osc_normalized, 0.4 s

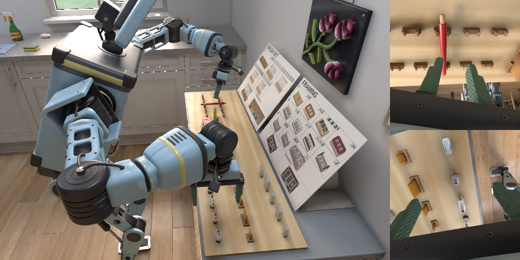R 411 -438 958, 0 1 -100, -100 1 0, 110. L 513 253 934, -27 -10 -96, -17 -97 15, 36. Base. Camera 318 -989 1559, 6 83 -55, 100 -9 -2

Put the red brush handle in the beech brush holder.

[0.000, 0.000, 0.000, 0.000, 0.000, 0.000, -1.00, 0.003, 0.089, -0.127, 0.224, 0.224, 0.219, 0.35, 0.000, 0.000, 0.000]
